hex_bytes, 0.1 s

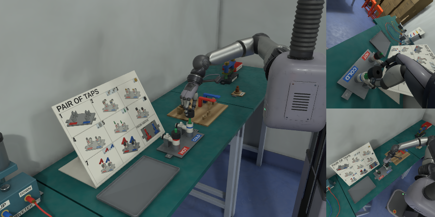R 96 514 1036, 0 100 0, -62 0 -78, 19, tips 13 17 104, 12 61 106, 6 38 52, -8 35 47. Base. Camera 639, -1 43 90, 100 3 0

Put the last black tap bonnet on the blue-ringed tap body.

7FE7FE8437F17FD7FFF2C800800800800800800800800800800800800800800800
